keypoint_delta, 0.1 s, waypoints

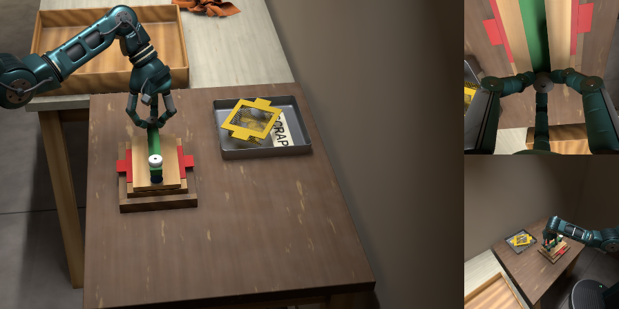R -160 944 1249, 0 100 0, -87 0 50, 23, tips 0 -18 152, 19 11 152, -17 10 151. Base. Camera 1061, 1 64 77, 100 -2 0

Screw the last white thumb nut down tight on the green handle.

R500501502484500505512500494t500522488i472483481m526485484 B500500500
